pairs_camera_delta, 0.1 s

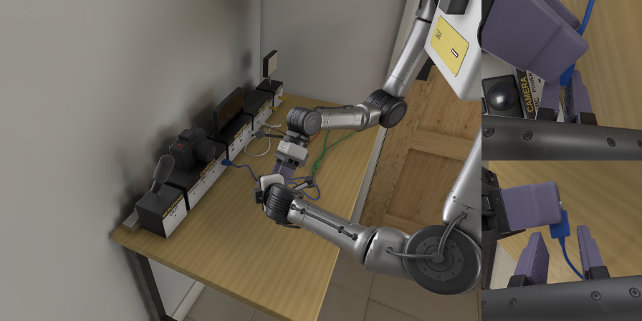R 109 50 930, -38 92 8, -18 -16 97, 35. L 67 72 918, -18 -15 97, 13 98 18, 9. Base. Camera 1493, -2 -78 -62

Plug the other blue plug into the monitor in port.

R: position x=-2 y=+14 z=+1 | L: position x=+0 y=+0 z=+0 rotation rx=+0.0 ry=+0.1 rz=+0.0 grip=-9 | base forward=+0 left=+0 turn_left=+0.0
